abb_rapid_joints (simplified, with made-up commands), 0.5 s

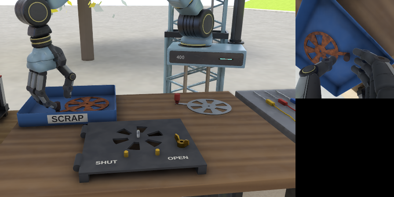R joints 31 46 -7 81 5 63 -6, 664 -423 63, -14 9 -99, 83 -53 -16, 54, tips 0 -38 176, 30 32 178, 0 40 178, -30 32 178. Torso joints 473. Base. Camera 1480 49 372, -93 -18 -33, -20 98 0
MoveAbsJ [30.7,46.1,-6.6,81.1,4.7,62.6,-5.6], v10, fine, tool0;
g_MoveTo 54.1;
Set_thumb [0.0,-37.6,176.0];
Set_index [30.3,32.1,177.9];
Set_middle [0.0,39.7,178.4];
Set_ring [-30.3,32.2,177.8];
Set_torso [473.3];
Set_base [0.0,0.0,0.0];

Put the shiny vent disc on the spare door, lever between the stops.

MoveAbsJ [26.9,37.8,-8.2,92.3,7.5,59.7,4.5], v200, fine, tool0;
g_MoveTo 48.9;
Set_thumb [0.0,-36.6,176.0];
Set_index [30.3,34.7,178.2];
Set_middle [0.0,35.2,178.4];
Set_ring [-30.3,34.1,178.3];
Set_base [0.1,0.0,0.0];
